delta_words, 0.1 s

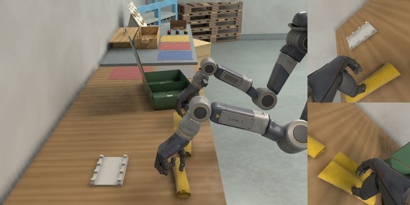R 133 670 1469, 12 99 -1, -99 12 8, 37, tips 15 21 124, 24 73 125, 6 73 125, -10 40 66, -21 39 59. L 40 652 994, 14 99 0, 99 -14 2, 36, tips 15 -21 124, 24 -72 126, 6 -72 125, -10 -40 66, -22 -39 60. Base. Camera 1542, -1 38 92, 100 4 0

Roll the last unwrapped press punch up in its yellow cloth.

R left 6 up 1 away 1 tipaway 0 close 1t500500500i500500500m500500500r500500499l500500500 L right 0t500500500i500499500m500500500r500500500l500500500 B500500500
